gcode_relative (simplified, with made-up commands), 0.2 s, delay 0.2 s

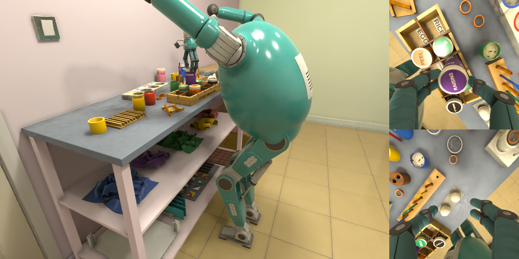R 374 -364 1043, 0 -1 -100, -74 -67 1, 60, tips 0 -39 145, 12 38 146, -12 38 147. L 342 4 988, 0 1 -100, 83 -56 0, 48, tips 0 33 145, 12 -32 147, -12 -33 147. Base. Camera -236 1030 1167, 44 -80 -41, -88 -47 -3

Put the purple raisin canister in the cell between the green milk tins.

T2 G91 G1 X-0.1 Y-0.2 Z-0.6 A0.0 B0.0 C0.0 S33.4
